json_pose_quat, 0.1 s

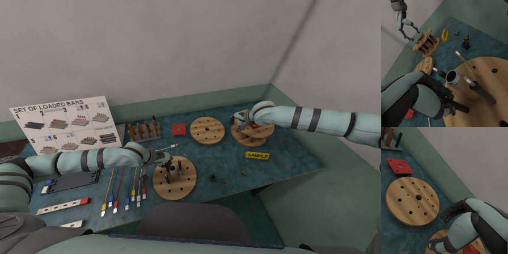R 509 -199 172, 0 0 -100, 94 34 0, 42, tips 13 12 105, 20 66 105, 6 67 106. L 327 132 84, 0 1 -100, -55 83 0, 6, tips 12 -28 104, 20 -45 105, 5 -48 105. Base. Head 3 49. Camera 80 4 662, 65 3 -76, 5 -100 0
{"right": {"position": [0.509, -0.199, 0.172], "rotation": [0.000, 0.576, 0.818, -0.001], "gripper": 0.042, "thumb": [0.013, 0.012, 0.105], "index": [0.020, 0.066, 0.105], "middle": [0.006, 0.067, 0.106]}, "left": {"position": [0.327, 0.132, 0.084], "rotation": [0.003, -0.290, 0.957, 0.003], "gripper": 0.006, "thumb": [0.012, -0.028, 0.104], "index": [0.020, -0.045, 0.105], "middle": [0.005, -0.048, 0.105]}, "base": [0.000, 0.000, 0.000], "head": [0.052, 0.848]}

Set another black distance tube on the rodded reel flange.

{"right": {"gripper": 0.043, "thumb": [0.013, 0.011, 0.105], "index": [0.020, 0.067, 0.105]}, "left": {"position": [0.328, 0.131, 0.084], "rotation": [0.003, -0.290, 0.957, 0.004], "gripper": 0.000, "thumb": [0.012, -0.031, 0.103], "index": [0.020, -0.044, 0.104], "middle": [0.005, -0.046, 0.104]}}
